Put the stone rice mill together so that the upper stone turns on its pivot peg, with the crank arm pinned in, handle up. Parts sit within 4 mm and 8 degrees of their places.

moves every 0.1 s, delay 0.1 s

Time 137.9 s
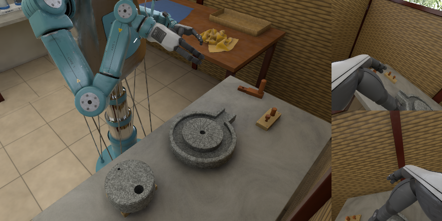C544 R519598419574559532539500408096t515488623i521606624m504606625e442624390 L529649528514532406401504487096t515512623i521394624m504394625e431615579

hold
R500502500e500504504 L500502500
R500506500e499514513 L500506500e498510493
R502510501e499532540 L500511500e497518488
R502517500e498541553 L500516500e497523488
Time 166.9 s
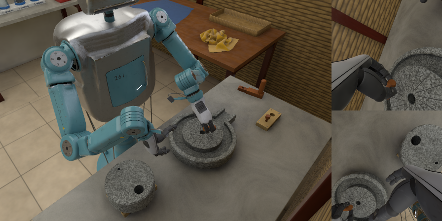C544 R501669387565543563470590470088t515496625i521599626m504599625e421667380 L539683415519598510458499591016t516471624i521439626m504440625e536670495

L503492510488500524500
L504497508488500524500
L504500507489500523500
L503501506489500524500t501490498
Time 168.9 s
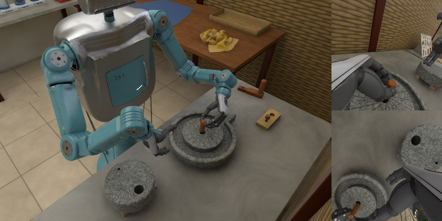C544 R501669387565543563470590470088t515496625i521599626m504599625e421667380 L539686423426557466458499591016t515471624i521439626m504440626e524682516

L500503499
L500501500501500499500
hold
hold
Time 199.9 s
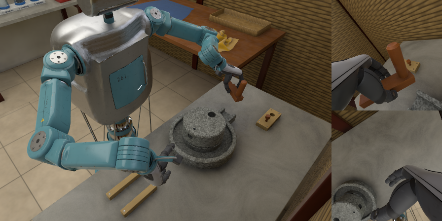C544 R500651352543543580481590462076t515501624i521592625m504593625e420631351 L571674459513598485404510475032t514478624i521431626m504431625e551646528

L456499453499519502500e500508461
L456500453499519501500e498507461
L456500453499519501500e495506460
L456500453498518501500e493505460
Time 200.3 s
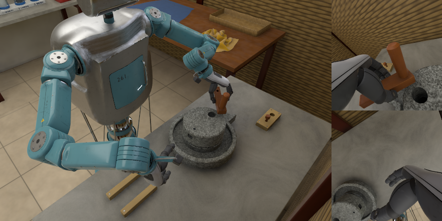C544 R500651352543543580481590462076t515501624i521592625m504593625e420631351 L552673439507598482400508503032t514478624i521431626m504431625e549650511

L456499454498518501500e491504461
L456500454498519501500e489503462
L456500453497519501500e487502463
L456500454497518501500e485501464
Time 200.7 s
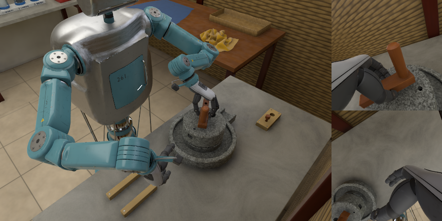C544 R500651352543543580481590462076t515501624i521592625m504593625e420631351 L533673419501598479405507530032t514478624i521431626m504431625e545651493

L456499454497518501500e484499465
L456499454496518500500e483498467
L457501454496519500500e481498469
L458505454495519500500e481499472
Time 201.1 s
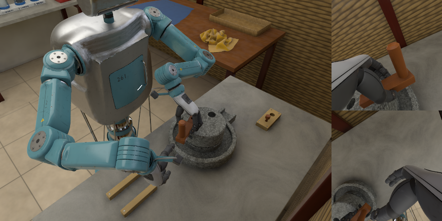C544 R500651352543543580481590462076t515501624i521592625m504593625e420631351 L513673399494597476416509554032t514478624i521431626m504431625e537650478

L461511459495518500500e482502478
L479525477497512500500e489510495
L499537498e498517512
L513532512e507516522
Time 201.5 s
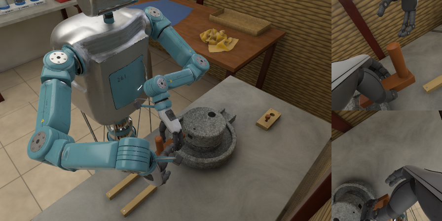C544 R500651352543543580481590462076t515501624i521592625m504593625e420631351 L500681385489596474430511570032t514478624i521431626m504431625e532653475

L516518516e511509523
L511507511499500500500
hold
hold
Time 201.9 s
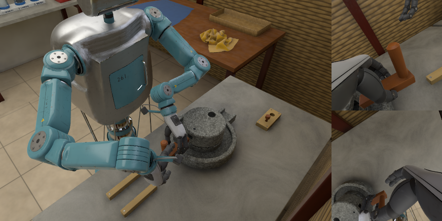C544 R500651352543543580481590462076t515501624i521592625m504593625e420631351 L505688390489596473430512570032t514478624i521431626m504431625e535656481

hold
L501499501500500501500
L502499502498500502500
L504499504497500503500
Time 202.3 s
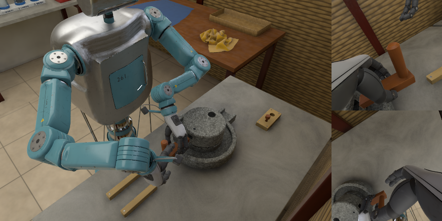C544 R500651352543543580481590462076t515501624i521592625m504593625e420631351 L505688390488595472430512570032t514478624i521431626m504431625e535656482

L505499505497500504500
L504498504497500504500
L504499504
L504500504499500501500
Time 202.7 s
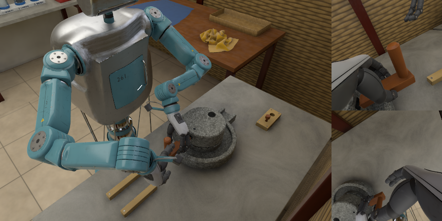C544 R500651352543543580481590462076t515501624i521592625m504593625e420631351 L507687392483593468429511570032t514478624i521431626m504431625e537657486

L504500504
L504500504
L504500504
L504500504
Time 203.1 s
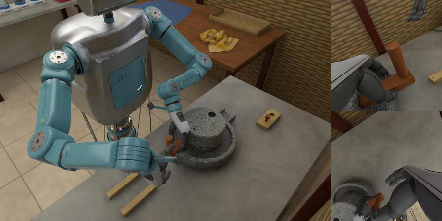C544 R500651352543543580481590462076t515501624i521592625m504593625e420631351 L509688394483593468429511570032t514478624i521431626m504431625e538657489

L504499504
L504499504
L504500504
L504500504
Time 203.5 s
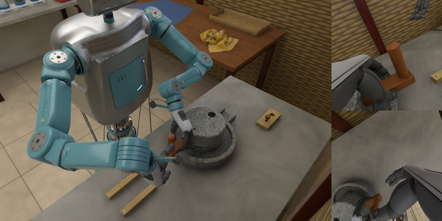C544 R500651352543543580481590462076t515501624i521592625m504593625e420631351 L510688395483593468429511570032t514478624i521431626m504431625e539657491

L504500503
L504499503
L504499504
L504500504
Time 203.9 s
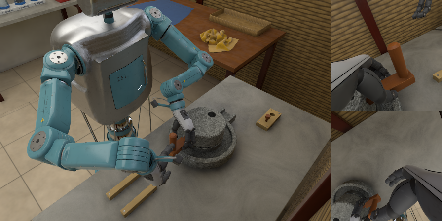C544 R500651352543543580481590462076t515501624i521592625m504593625e420631351 L512687397483593468429511570032t514478624i521431626m504431625e540657493

L503500504
L503500504e505497504
L504500504
L505500504
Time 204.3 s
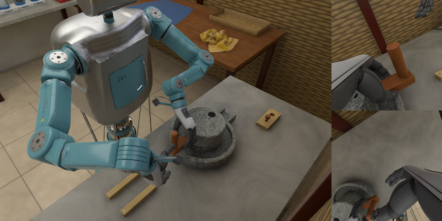C544 R500652352543543580481590462076t515501624i521592625m504593625e420631351 L514688399483593468429511570032t514478624i521431626m504431625e542656495

L504499504
L503499504
L504500504
L504500504
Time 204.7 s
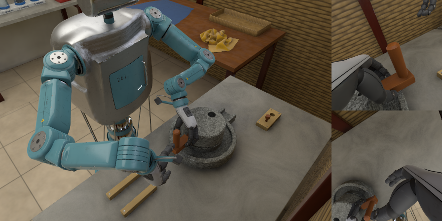C544 R500651352543543580481590462076t515501624i521592625m504593625e420631351 L515687400483593468429511570032t514478624i521431626m504431625e543656497

L504500504
L504500504
L504500504
L503500504
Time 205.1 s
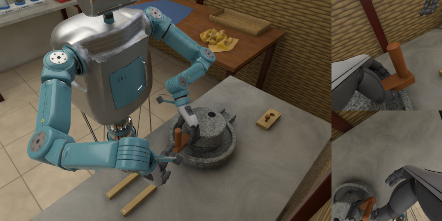C544 R500651352543543580481590462076t515501624i521592625m504593625e420631351 L517688402483593468429511570032t514478624i521431626m504431625e543656499

L502500503
hold
hold
Lt500492499i500506499m501502500
Lt500497500i500502500m500501500
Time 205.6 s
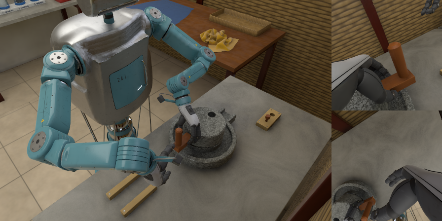C544 R500651352543543580481590462076t515501624i521592625m504593625e420631351 L518688403483593468429511570032t515478624i521431626m504431625e544656500

L501500501500501500500t500501500i500499500m500499500
L501497501t500501500i500499500
L501484500500500500500t500502500i500498500m500498500
L501468500500499500500t500502500i500498500m500497500e507484492
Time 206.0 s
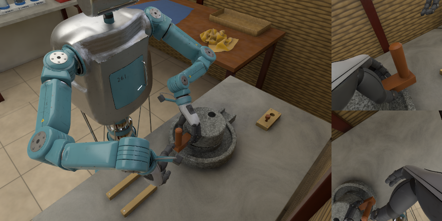C544 R500651352543543580481590462076t515501624i521592625m504593625e420631351 L518685403483593468430511570036t515480625i521429626m504429626e544655500

L505455502t500506500i500493500m500494500e510476492
L512451506501500499500t500507500i500491500m500492500e513472497
L528464513503503495500t500505500i500493499
L544483520505505491500i500497499
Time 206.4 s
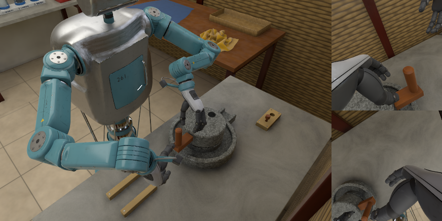C544 R500651352543543580481590462076t515501624i521592625m504593625e420631351 L524667406486594469431512571050t515486625i521421626m504421626e550644500

L552495524506506491500
L553500525507505491500
L553502525506505491500e508484535
L553503524506505491500e506484533
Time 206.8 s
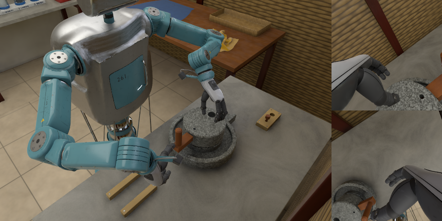C544 R500651352543543580481590462076t515501624i521592625m504593625e420631351 L547666416497598479439515578051t515486625i521420625m504420626e555637515

L554504525506505492500
L553505525506505492500
L553506524506505492500
L552508524507505492500
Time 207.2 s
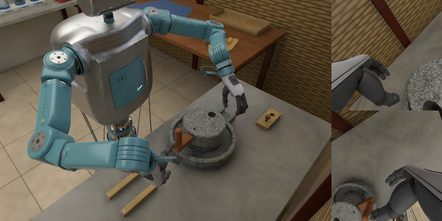C544 R500651352543543580481590462076t515501624i521592625m504593625e420631351 L570668427507599487447514583051t515486625i521420625m504420626e556633526

L552511524508506492500
L552513524508506491500
L551515524507506491500
L551517524508506491500e500496503
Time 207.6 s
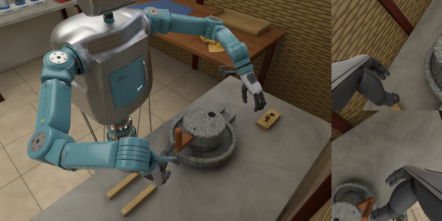C544 R500651352543543580481590462076t515501624i521592625m504593625e420631351 L593674438519598497456511589051t515486625i521420625m504420626e555631531

L551519524508505492500
L549520522508505492500
L540526518508505492500
L530530514508505493500
